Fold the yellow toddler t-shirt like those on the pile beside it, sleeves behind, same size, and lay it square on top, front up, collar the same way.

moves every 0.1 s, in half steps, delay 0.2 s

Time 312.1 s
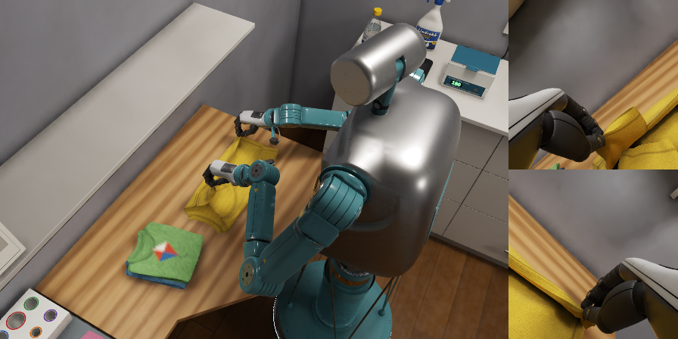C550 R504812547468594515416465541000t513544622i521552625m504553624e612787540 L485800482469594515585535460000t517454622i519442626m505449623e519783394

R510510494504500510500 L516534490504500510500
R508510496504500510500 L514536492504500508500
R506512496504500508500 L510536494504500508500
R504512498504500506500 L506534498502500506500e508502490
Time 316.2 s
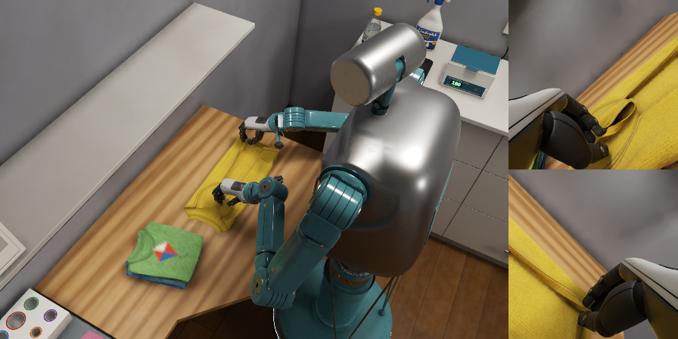C550 R510817545478597511413475542013t515533625i521561626m504561626e615787540 L493815478477597511587525459015t515469624i521438625m504438625e525785388

R496494502486500470500 L496496502486500470500
R494496502486500468500 L496496502484500470500e472490534
R494496502486500468500 L494496502484500470500
R494496502486500472500 L494494504486500472500
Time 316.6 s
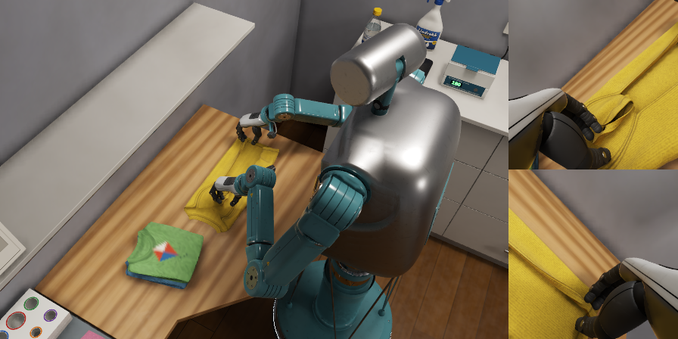C550 R510816545499600501410499543023t515528625i521566626m504566626e605784544 L493815477499600501590501457024t515473624i521434625m504434625e521784394

R496496502490500482500 L496496502492500482500
hold
L500500500
L500500500500500500500
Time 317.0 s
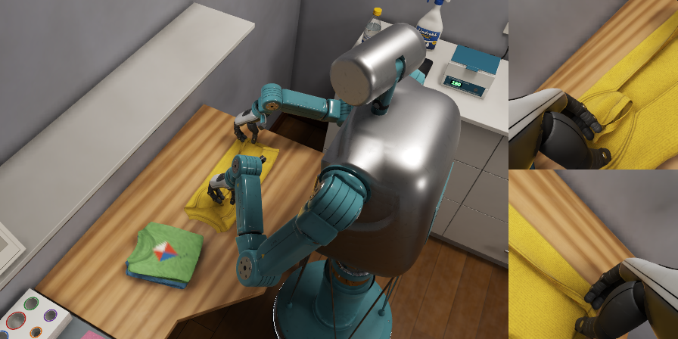C550 R510815545516598492411518542024t515527625i521566626m504566626e594782545 L493814478515599493589483458024t515473624i521434625m504434625e517782401

hold
hold
R502500498498502494500 L506502500496500492500
R506500496494502488500 L510504500494500486500
R508500494 L512502496496500490500
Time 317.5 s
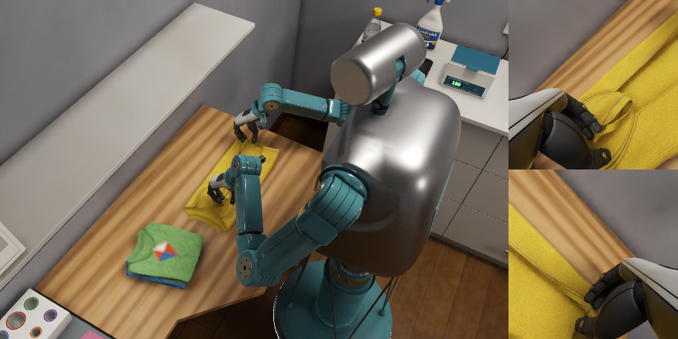C550 R510815545516598492411518542024t515527625i521566626m504566626e594781545 L493814478515599492589483458024t515473624i521434625m504434625e516782401

R512500494 L516500494498500496500
R514500494 L518500490
R512502494 L518502492
R512502494 L516502492
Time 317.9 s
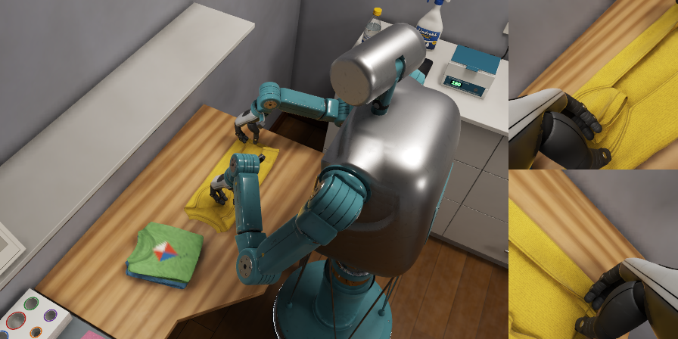C550 R512815543521597490413524542024t515527625i521566626m504566626e593781545 L496814477522597490588476458024t515473624i521434625m504434625e517783402

R512502492 L516500490
R512500492 L516500490
R512498492 L518500492
R512494494 L516494492
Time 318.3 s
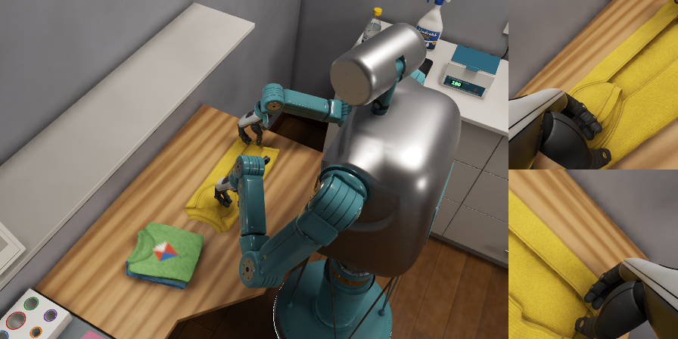C550 R514815542521597490413524542024t515527625i521566626m504566626e595782545 L499814475522597490588476458024t515473624i521434625m504434625e518783400

R512486494 L514486492
R512474494 L512476492
R512464494e496492514 L510468494
R508456496e490490514 L508460496
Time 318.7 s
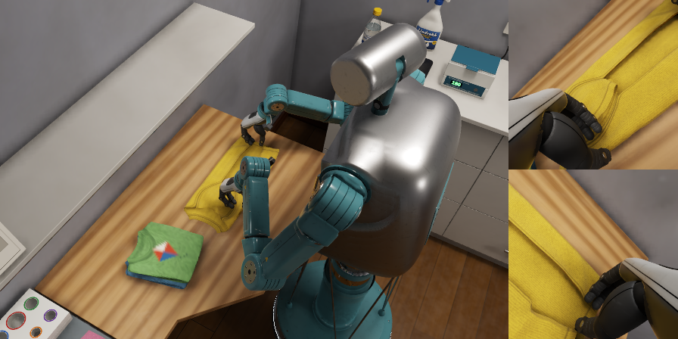C550 R517814541521597490413523542024t515527625i521566626m504566626e597783545 L503813473522597489588476458024t515473624i521434625m504434625e520784399

R506454498 L506456498
R502454498 L502456500
R500460500 L500464500
R500476500 L500478500
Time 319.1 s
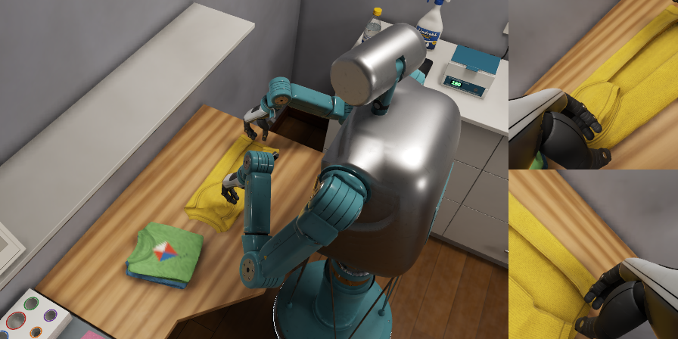C550 R519805540521597490412523542024t515527625i521566626m504566626e596781547 L505805472522597490588476458024t515473624i521434625m504434625e518783401

hold
hold
R498500500
hold
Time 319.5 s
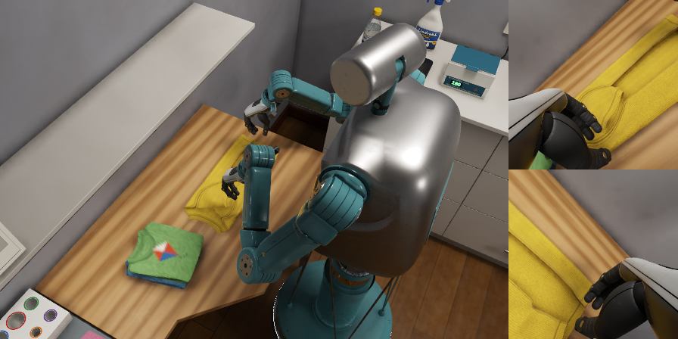C550 R519800540521597490413524542024t515527625i521566626m504566626e594780548 L505800472522597489588476458024t515473624i521434625m504434625e517783403

R500500500500494500500t500499500i500501500m500501500 L500500506500504500500t500501500i500499500m500499500
R504502498500488502500 L500502518502510500500
R506502498498482506500 L500502528502514502500
R508504498498478506500 L500502534502518502500
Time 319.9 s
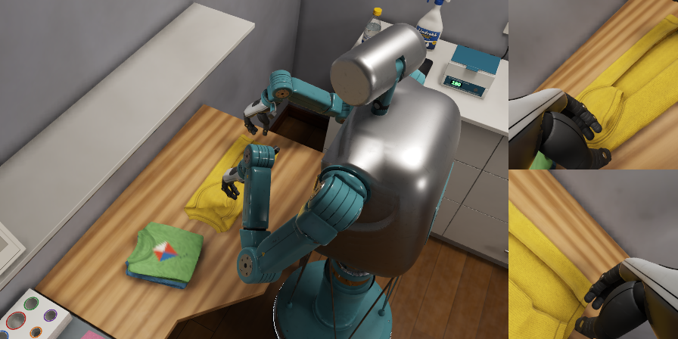C550 R519800539521597490412524541024t515527625i521566626m504566626e594780548 L505800472522597489587476457024t515473624i521434625m504434625e517783403

R510504498498474508500 L502502540504522500500e486490518
R510504498498470508500 L502502542504524500500
R510504498498468508500 L502502544504524502500
R512506496498466508500 L502502548504526502500
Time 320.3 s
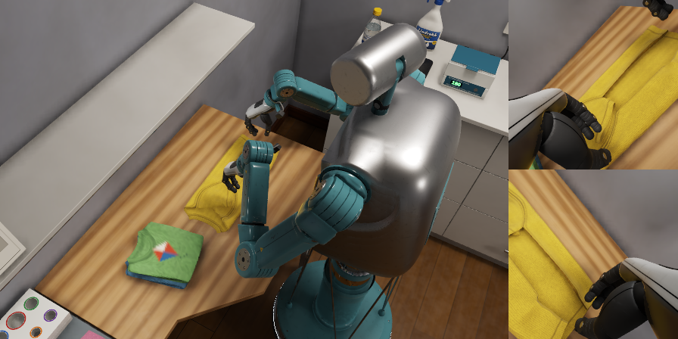C550 R520801539518598492406520527025t515527625i521567626m504567626e598780550 L505800479520597488581477446026t515474624i521433625m504433625e515781407

R512506496496466510500 L502504550504528502500
R512508498496464510500 L500504552504530502500
R512508498496462510500 L502504556506530502500
R514508496496462510500 L502506556506530500500e484484528
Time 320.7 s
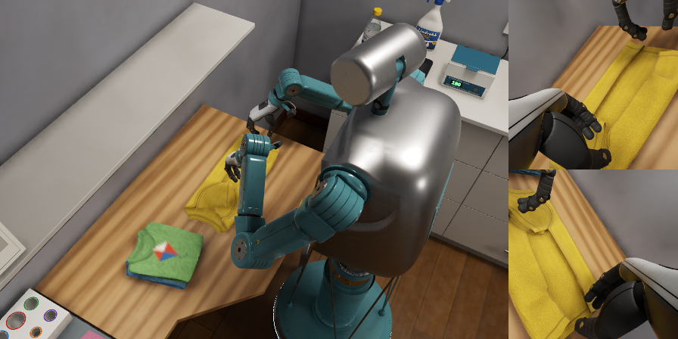C550 R522802538514599495401514503025t515527625i521567626m504567626e605779553 L505801489516598487569479431026t515474624i521433625m504433625e512779412

R514508498496462510500 L502506558506532502500e472474528
R512510498498462512500 L502508558504532502500e474472530
R512510496496462512500 L500508558504532502500
R512510496496462510500 L502508560506534500500
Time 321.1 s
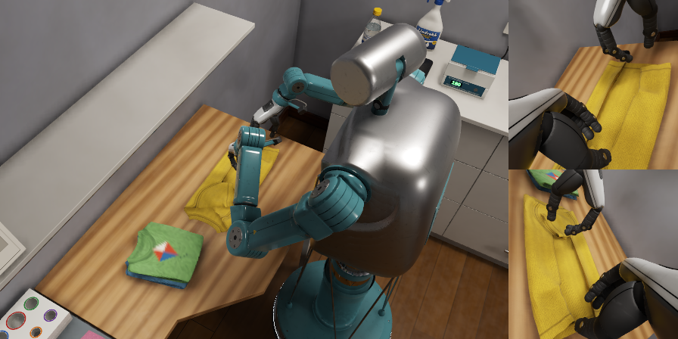C550 R525803538508600495403506475025t515527625i521567626m504567626e611777557 L505802501512598487552482417026t515474624i521433625m504433625e509776419

R512512498498464510500 L502510560506534502500
R512512498498466510500 L502512560506532502500
R512510498496466508500 L502512558506532502500
R512510498496468508500 L500512558506532502500
